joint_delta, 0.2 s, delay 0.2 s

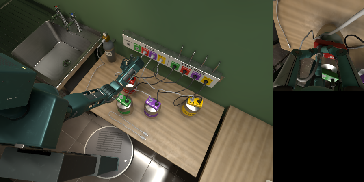R joints 35 36 63 48 -100 108, 512 -179 236, -5 20 -98, -65 -75 -12, 11, tips 0 -10 148, 15 9 149, -13 7 148. Torso joints 823. Base. Camera -80 -350 1293, 40 6 -91, 11 -99 -2

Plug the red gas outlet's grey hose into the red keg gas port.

R500505471499510488531t500533472i458475455m542476457 T498 B500500500
